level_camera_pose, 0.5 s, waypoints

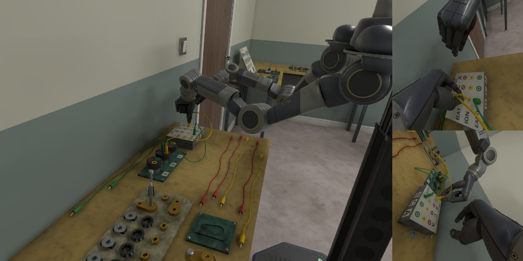R 26 375 1190, -60 80 1, -44 -32 -84, 8, tips 15 30 125, 15 63 126, 6 44 74, -10 41 66, -21 39 59. L -8 419 1071, 7 100 2, 27 0 -96, 0, tips 15 -38 125, 16 -56 125, 6 -45 64, -10 -42 57, -22 -41 52. Base. Camera 1333, 2 40 91, 100 -6 0
R506594547440580501456468416008t500500500i500500500m500500500r500500500l500500500 L498605518507600502527500404000t500500500i500500500m500500500r500500500l500500500 B500500500

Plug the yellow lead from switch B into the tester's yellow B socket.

Rr500500499l500500499 L498609518508600502527499404000t501492498i501507498r500501501l501501501
